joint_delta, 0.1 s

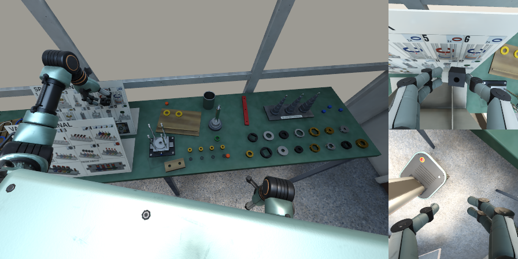R joints -32 -4 124 -4 -91 38, 246 -228 49, 0 -2 -100, 76 -65 1, 53, tips 0 -36 145, 12 35 146, -12 35 146. L joints 20 46 86 44 -98 100, 521 510 232, 16 2 -99, 23 -97 1, 39, tips 0 28 145, 12 -28 146, -12 -28 146. Torso joints 893. Base. Camera 120 12 788, 50 8 -86, 17 -99 0

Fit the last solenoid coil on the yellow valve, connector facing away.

R493484506485504491501t500501500i500500500m500500500 L491512501515509501485t500485496i500512497m500512497 B489519505
